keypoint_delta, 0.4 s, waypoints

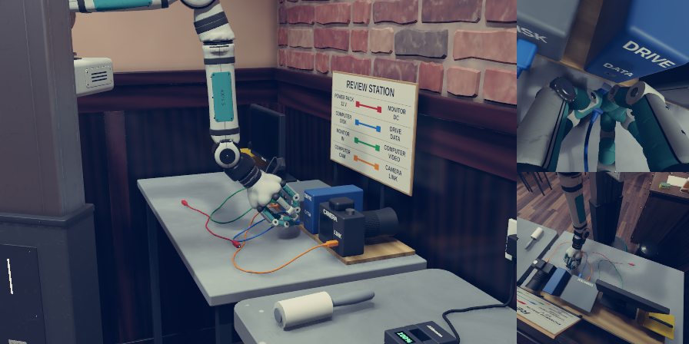R 88 498 1474, 68 73 9, -11 22 -97, 8, tips 0 -11 141, 6 -2 138, 7 8 140, -3 14 142, -13 -11 143. Base. Camera 550, 0 24 97, 100 1 0

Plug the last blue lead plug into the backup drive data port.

R501500500499502495502499510t500511493i486505488m488484486r508476483l520518483 B500500500
